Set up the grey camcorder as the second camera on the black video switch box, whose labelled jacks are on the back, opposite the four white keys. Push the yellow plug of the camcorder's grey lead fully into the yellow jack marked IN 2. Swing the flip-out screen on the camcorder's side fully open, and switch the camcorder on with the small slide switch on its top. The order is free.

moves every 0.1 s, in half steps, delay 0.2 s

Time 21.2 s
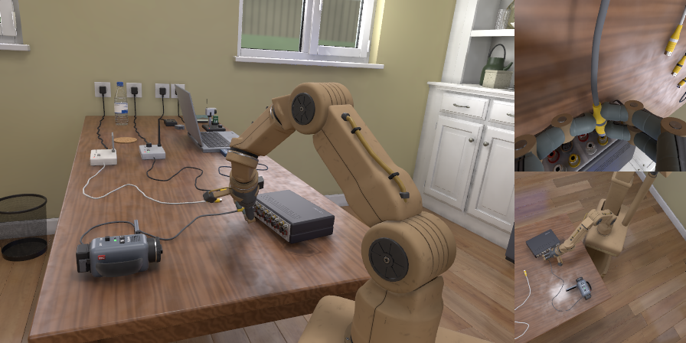C517 R498589466502577563463442573004t500489608i510507609m490510610e524517395

R503500503
R508500506
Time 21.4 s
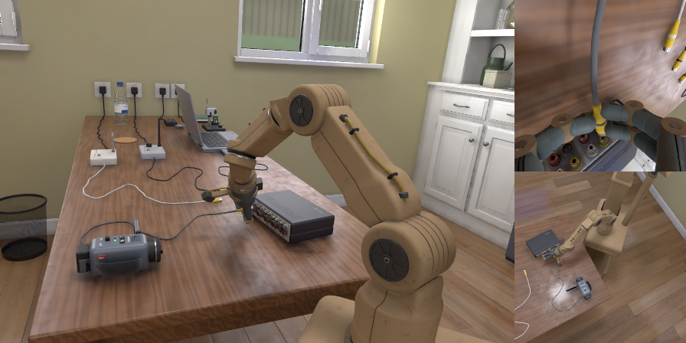C517 R497589466504577564467441574004t500489608i510507609m490510610e523517395

R513500509
R525500514
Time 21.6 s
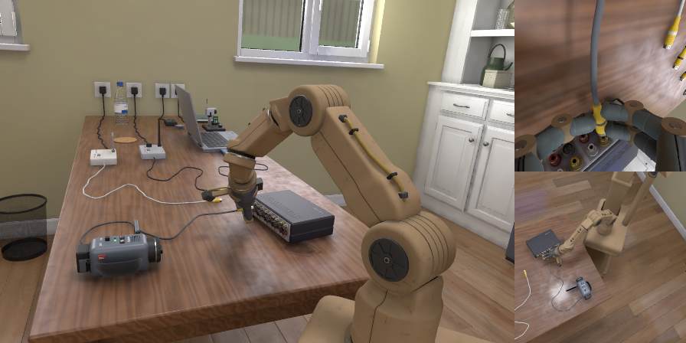C517 R498589467504577564467441574004t500489608i510507609m490510610e524517395

R534500518
R522500513
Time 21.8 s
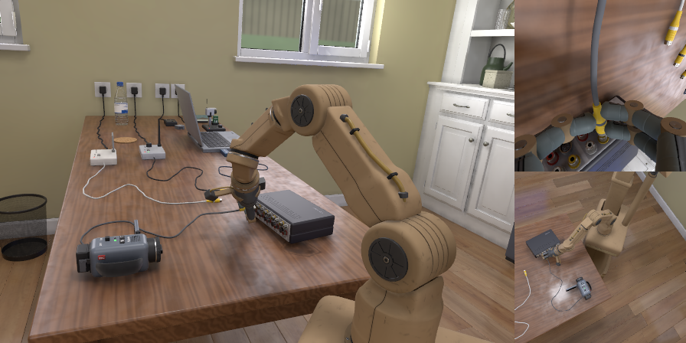C517 R501589468504577564467441574004t500489608i510507609m490510610e525517396

R508500506500500500500t500509494m500490494
Rm500491495
